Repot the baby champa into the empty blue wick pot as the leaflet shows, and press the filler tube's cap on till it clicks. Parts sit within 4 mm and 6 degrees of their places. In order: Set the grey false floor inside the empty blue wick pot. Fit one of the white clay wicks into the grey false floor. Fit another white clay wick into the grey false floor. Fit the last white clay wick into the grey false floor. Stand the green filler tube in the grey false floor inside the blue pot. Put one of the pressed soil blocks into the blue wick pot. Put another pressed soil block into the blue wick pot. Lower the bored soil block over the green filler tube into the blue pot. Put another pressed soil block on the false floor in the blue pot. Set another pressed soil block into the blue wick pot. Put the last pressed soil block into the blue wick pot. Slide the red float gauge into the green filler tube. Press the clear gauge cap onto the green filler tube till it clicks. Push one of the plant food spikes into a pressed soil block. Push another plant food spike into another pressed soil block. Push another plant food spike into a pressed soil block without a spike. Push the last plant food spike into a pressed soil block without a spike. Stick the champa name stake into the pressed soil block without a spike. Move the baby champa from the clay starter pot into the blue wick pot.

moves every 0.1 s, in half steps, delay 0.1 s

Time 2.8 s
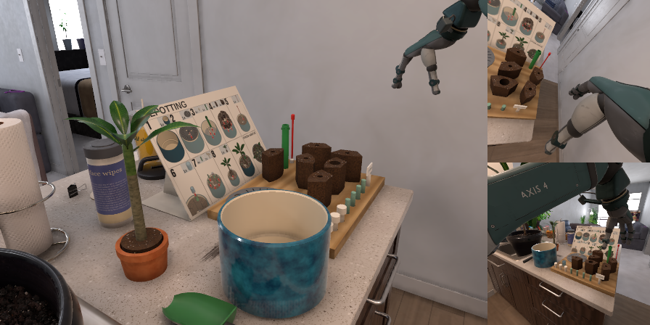C521 R608537473500600500458500591096t515488623i521606624m504606625e656531380

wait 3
Re503488494
Re505480490
R500500500e507476487
Re507476487
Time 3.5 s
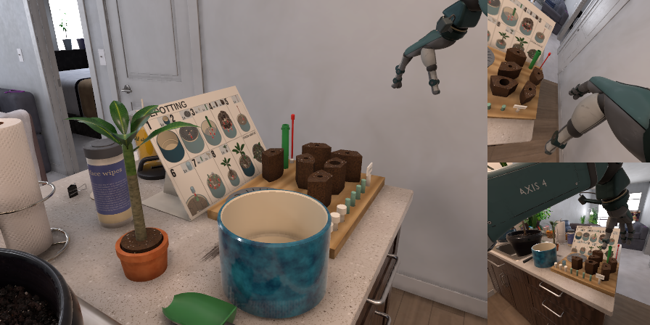C521 R608537473500600500458500591096t515488623i521606624m504606625e656529379

Re507472487
Re507470485
Re507466485
R500502500e507464485
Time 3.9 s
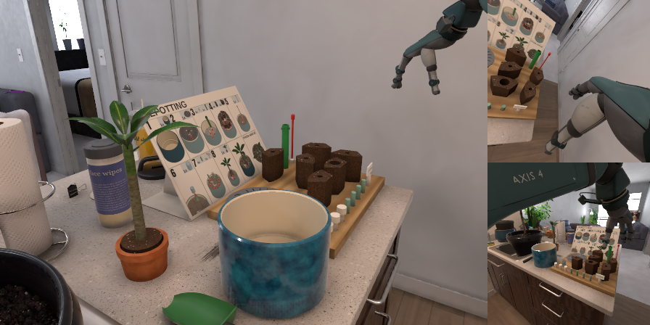C521 R608537473500600500458500591096t515488623i521606624m504606625e658523376

Re507462485
Re507462485
Re507460487
Re507458487
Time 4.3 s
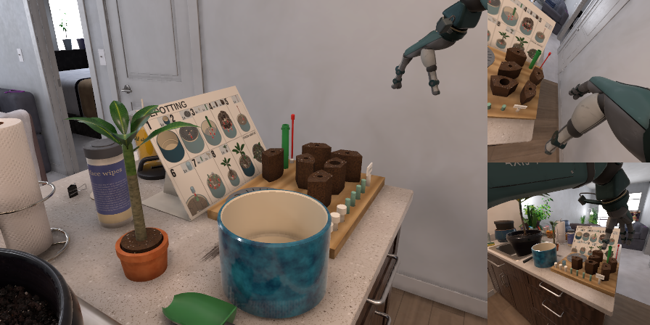C521 R608537473500600500458500591096t515488623i521606624m504606625e659515373

Re505456488
Re505454490
Re505454490
Re503454492
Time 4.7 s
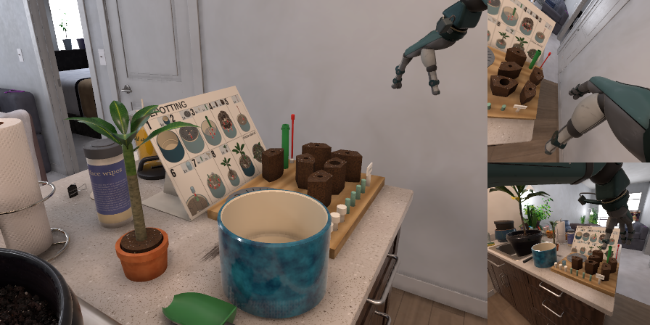C521 R608537473500600500458500591096t515488623i521606624m504606625e660505370

Re503454494
Re503456494
Re502458496
Re502458496
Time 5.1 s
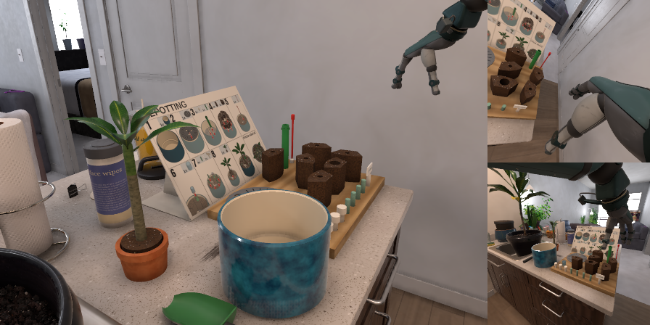C521 R608537473500600500458500591096t515488623i521606624m504606625e661495369

Re502458498
Re500458498
Re500458500
Re500458500
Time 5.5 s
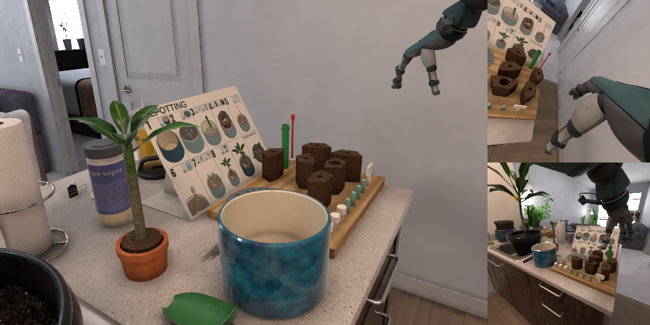C521 R608537473500600500458500591096t515488623i521606624m504606625e661486368

Re500460502
Re498460502
Re498460504
Re498460504
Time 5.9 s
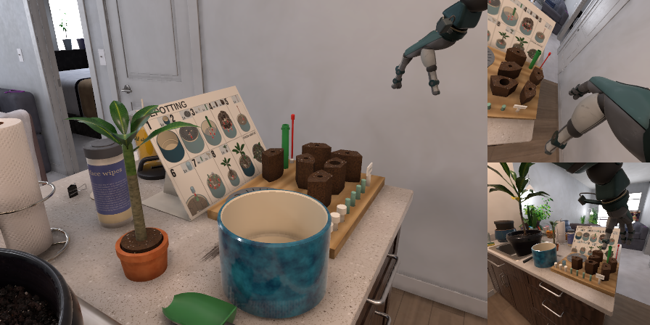C521 R608537473500600500458500591096t515488623i521606624m504606625e661477369

Re498462504
Re498464504
Re497464506
Re497462506
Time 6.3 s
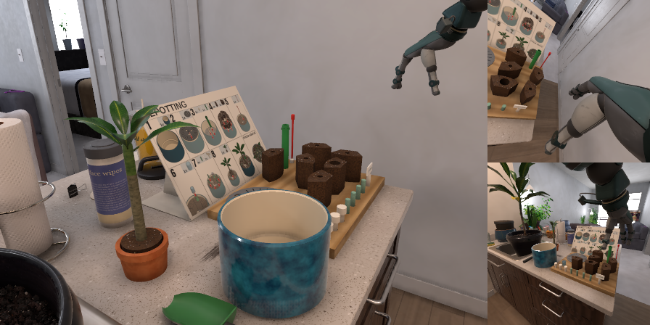C521 R608537473500600500458500591096t515488623i521606624m504606625e660469370

Re497462508
Re497464508
Re497466508
R500498500e497466508
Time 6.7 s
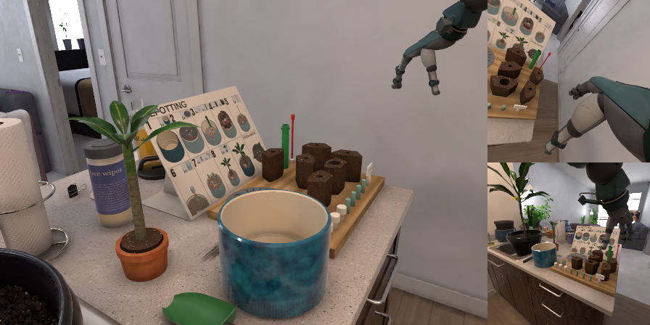C521 R608537473500600500458500591096t515488623i521606624m504606625e660460371

Re497468508
Re497474508
Re497480506
Re497482506
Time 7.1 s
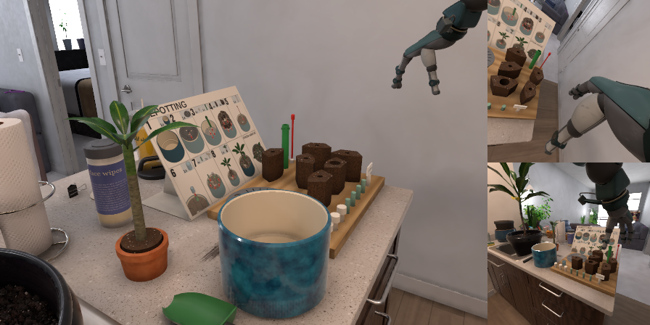C521 R608537473500600500458500591096t515488623i521606624m504606625e659454373

Re497482506
Re498484504
Re498488504
R500498500
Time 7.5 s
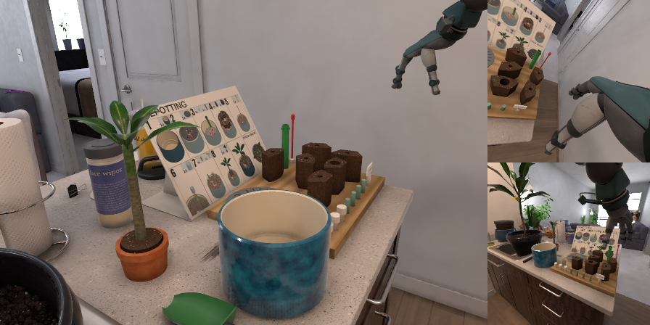C521 R608537473500600500458500591096t515488623i521606624m504606625e658450375

Re498492502
hold
hold
hold
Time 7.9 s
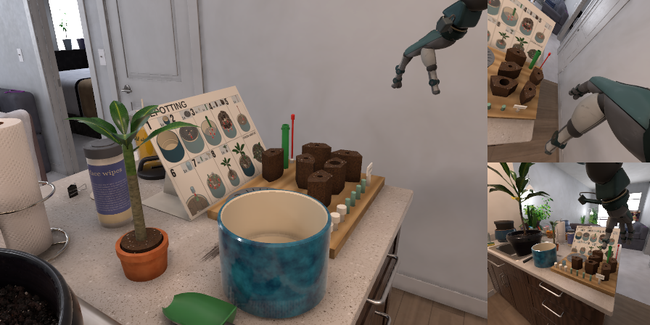C521 R608537473500600500458500591096t515488623i521606624m504606625e658448375

hold
B501500498
B507500489
B517500475
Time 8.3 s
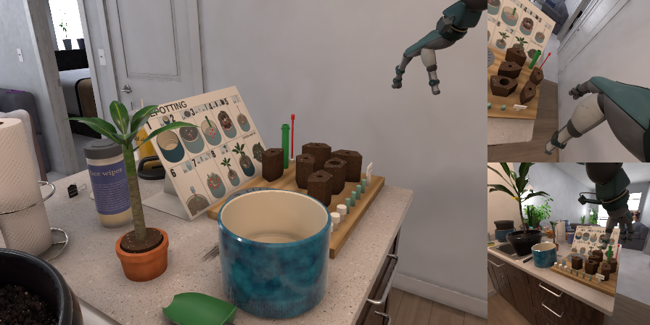C521 R608537473500600500458500591096t515488623i521606624m504606625e658449375

R498502504 B526499460
B534498448
B540498439
R502500502 B544497435
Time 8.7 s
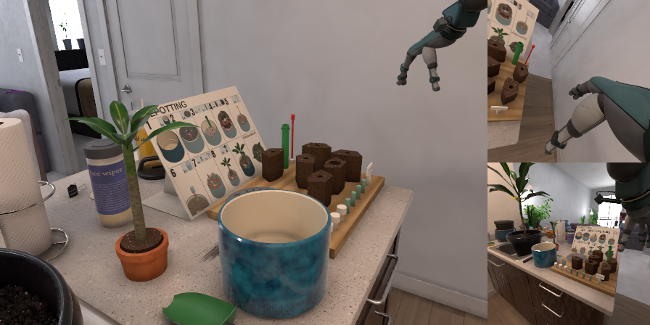C521 R617537487500600500468500595096t515488623i521606624m504606625e655449385

B547497429
B547497429
B545497432
B541497438
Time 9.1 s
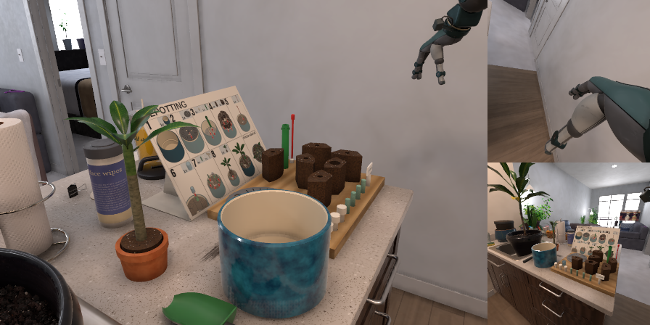C521 R637537512500600500489500599096t515488623i521606624m504606625e652449403

B537498446
B529499458
B520499470
R500498496 B510499483
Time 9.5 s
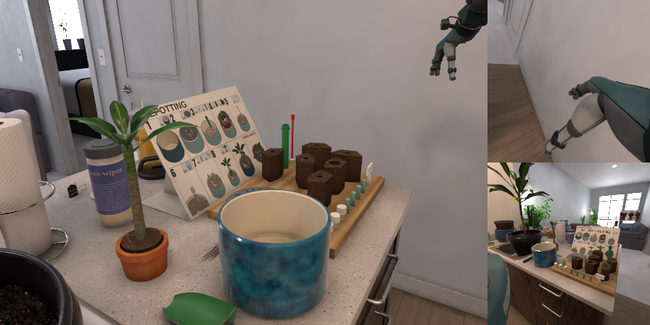C521 R655537528500600500506500600096t515488623i521606624m504606625e652449418

hold
R498498496
R500498498
hold
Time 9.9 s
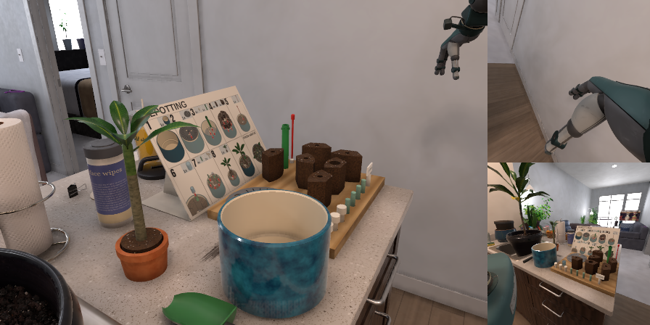C521 R659537529500600500509500600096t515488623i521606624m504606625e653449420

hold
hold
hold
Rm500499500 B500500500
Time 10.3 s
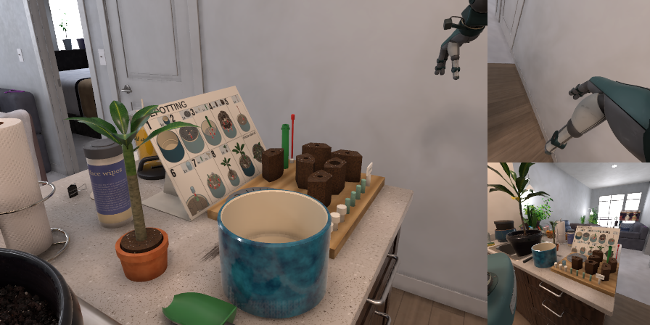C521 R659537529500600500509500600096t515488623i521606624m504606625e653449420

Ri498500500m500485500
Ri496500500m500453485
Ri495500500m501446465
Rm502460454
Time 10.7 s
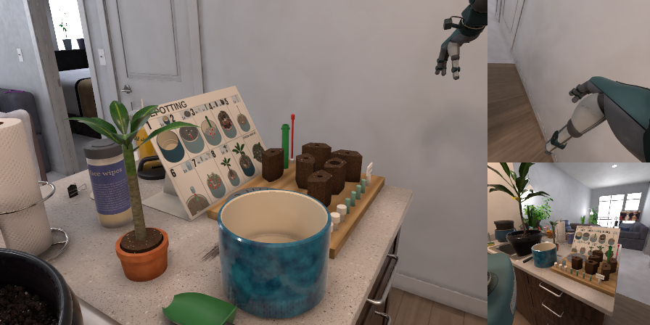C521 R659537529500600500509500600092t515488623i519605624m504584623e653449420

Ri498500500m502484466
hold
Rm500499494
hold
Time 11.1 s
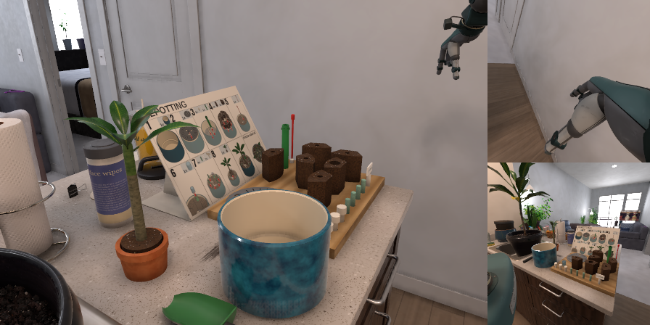C521 R659537529500600500509500600072t515488623i516605624m506544576e653448420

R490498501500498500500t500511501i500489501
R472492503500494500500
R446492503500488498500t500514501i500486501
R418498501500482498500t500512500i500487500
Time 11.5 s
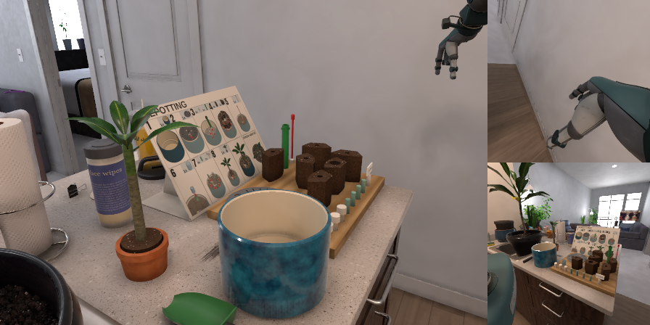C521 R656536530500600500507500600059t515497624i516596625m506544574e652448420

R400504499500478498500t500512500i500487500
R393506496502476498500t500512500i500489500
R391508492502476498500t500511500i500488500
R388510488500476498500t500510500i500495500
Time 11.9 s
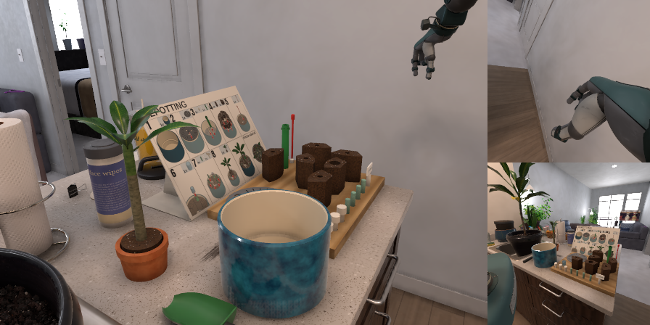C521 R636537530503600500491500600036t515511624i516580625m506544574e646449420

R388512484500476498500t500508500i500495500
R390512480502476498500t500501499i500495499
R391512474502476498500t501511498i501483497m501500498
R391512470500476498500t500504499i500496499m501500500
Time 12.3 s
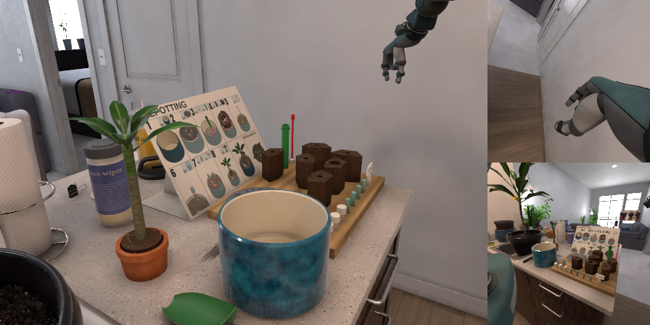C521 R613539527505600502473500596022t515521624i516572625m506544574e639450421

R393512468500476498500t501514498i501490498m500500498
R394512463502476498500t499496501i499508502m500500502
R396510459502476500500
R398510455502478500500m500500502
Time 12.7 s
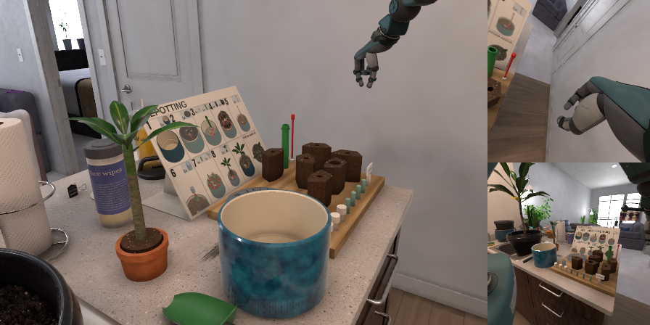C521 R590542520507600503456500590009t516530623i516563624m506544573e631451420

R399512451502476498500
R401514447502476498500
R405512444502478498500
R406510440502478498500
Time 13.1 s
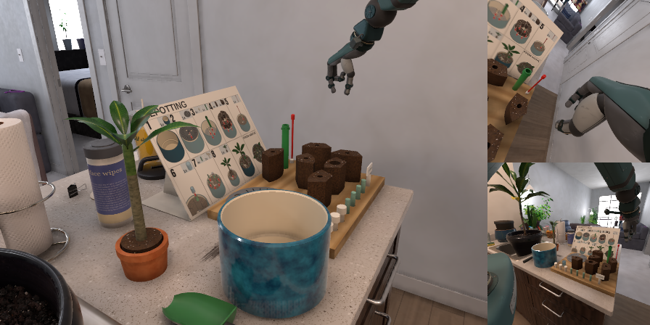C521 R569544510507600506440499580020t515523624i515571626m506544575e624451418

R408510436502478498500
R410512434502476498500
R412512432502476498500
R415512427502478500500
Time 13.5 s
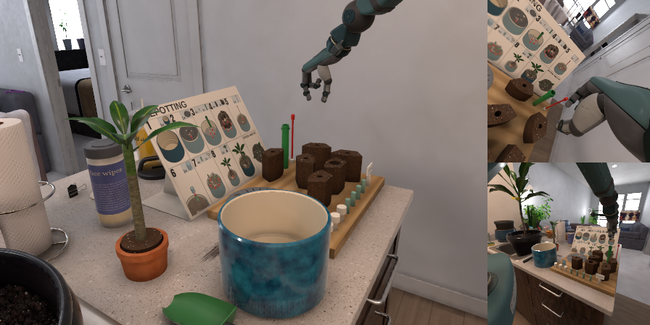C521 R549547498508599509427500568020t515522624i515571626m506544575e617453415

R419512423502478500500
R423512421502476498500
R424510418502476498500
R426510416502478500500
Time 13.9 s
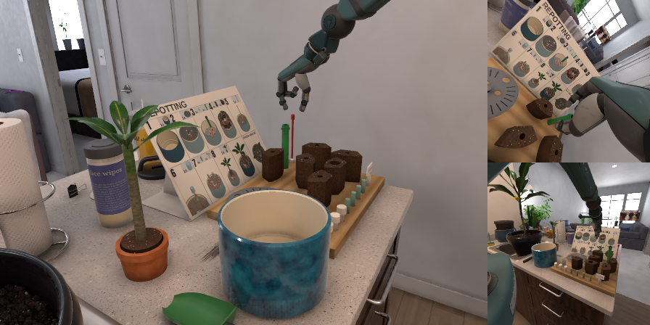C521 R531550482508599512416500554020t515522624i515571626m506544575e610454410

R430512412502478500500
R436514409502476500500
R438516409502476500500
R442518409502478500500
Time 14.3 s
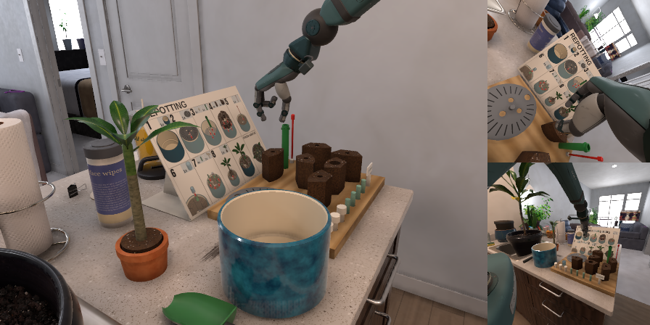C521 R516552464506599515408500539020t515522624i515571626m506544575e604455405

R457524428502484500500
R478532460500490500500
R493530485
R497516494
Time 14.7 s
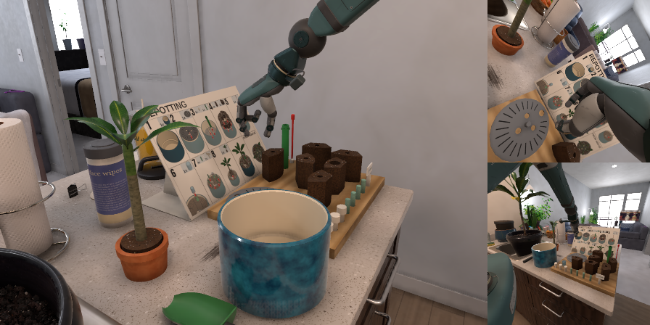C521 R507558450505598517404500527020t515522624i515571626m506544575e598457401

hold
hold
hold
R502508504
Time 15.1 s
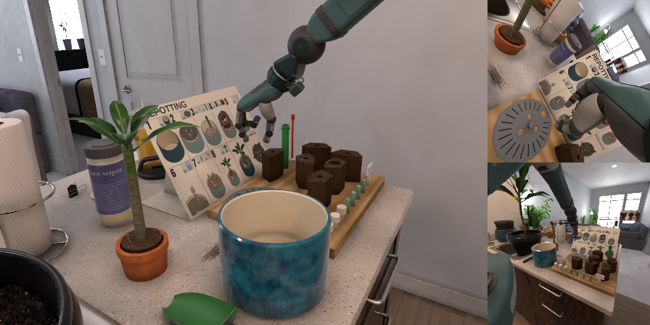C521 R507560449505598517404500526020t515522624i515571626m506544575e597458401

R505520506500502500500
R505546508
R507570509
R507584507500502500500
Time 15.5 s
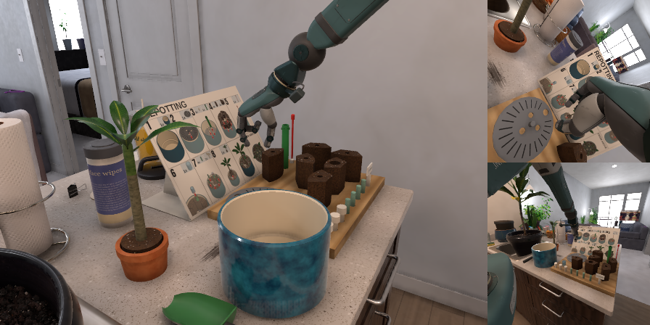C521 R507565450505598517404500527020t515522624i515571626m506544575e596460403

R505588506
R502586504
R502580502
R502562500
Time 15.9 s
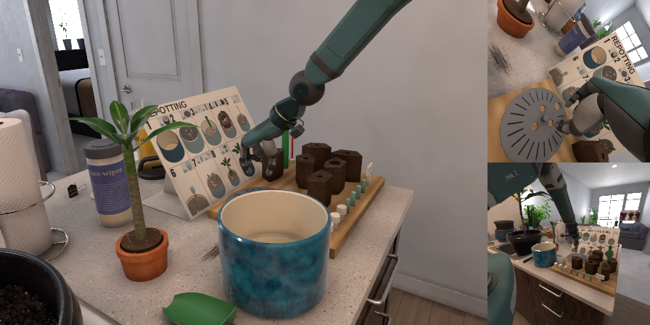C521 R508584451505598517404500528020t515522624i515571626m506544575e589469407

R502540500
R500518500
R500506500
hold
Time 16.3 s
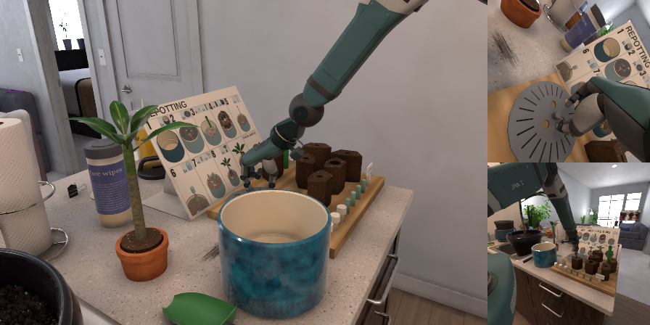C521 R509593451505598517404500528020t515522624i515571626m506544575e585475409

hold
R500510500
R500522502
R500528502
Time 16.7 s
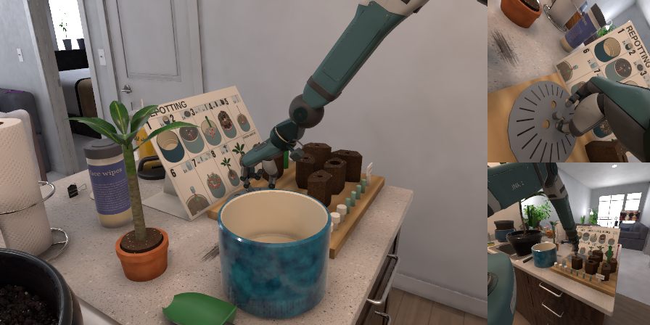C521 R508595451505598517404500528020t515522624i515571626m506544575e585476410

R502526500
R502516500
hold
R500500500
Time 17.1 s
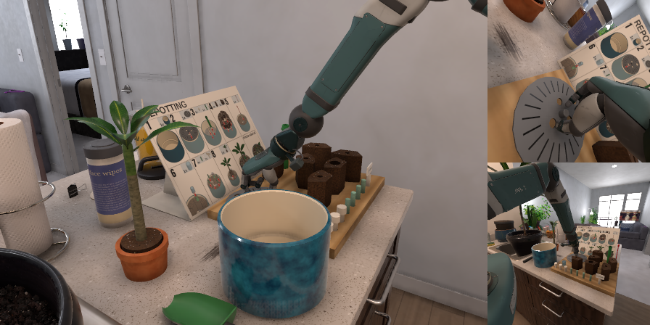C521 R508600451505598517404500528020t515522624i515571626m506544575e583479411

hold
Rt501506500i500494500
hold
Rt500505500i500494500
Rt500504500i500494500
